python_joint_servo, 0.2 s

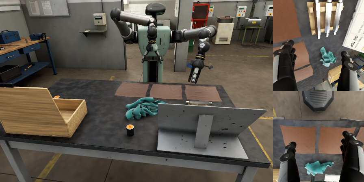R joints 132 17 -104 115 -71 36 100, 411 -22 214, 0 0 -100, 0 100 0, 126, tips 0 -75 145, 23 74 147, 0 74 147, -23 74 147. L joints 110 40 -105 74 -66 16 -67, 717 255 171, 34 -27 -90, 89 -21 39, 126, tips 0 76 145, 23 -74 147, 0 -74 147, -23 -74 147. Torso joints 690. Base. Camera 1820 -47 666, -88 -7 -46, -6 100 -3
right.servo_j([2.307, 0.288, -1.813, 2.012, -1.235, 0.624, 1.745])
right.gripper.move(0.126)
right.move_thumb(0.000, -0.075, 0.145)
right.move_index(0.023, 0.074, 0.147)
right.move_middle(0.000, 0.074, 0.147)
right.move_ring(-0.023, 0.074, 0.147)
left.servo_j([1.914, 0.707, -1.833, 1.285, -1.151, 0.284, -1.176])
left.gripper.move(0.126)
left.move_thumb(0.000, 0.076, 0.145)
left.move_index(0.023, -0.074, 0.147)
left.move_middle(0.000, -0.074, 0.147)
left.move_ring(-0.023, -0.074, 0.147)
torso.move(0.690)
base.move(0.000, 0.000, 0.000)

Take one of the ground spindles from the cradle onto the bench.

right.servo_j([2.305, 0.289, -1.814, 2.014, -1.234, 0.621, 1.747])
left.servo_j([1.973, 0.684, -1.900, 1.284, -1.168, 0.230, -1.099])
torso.move(0.691)
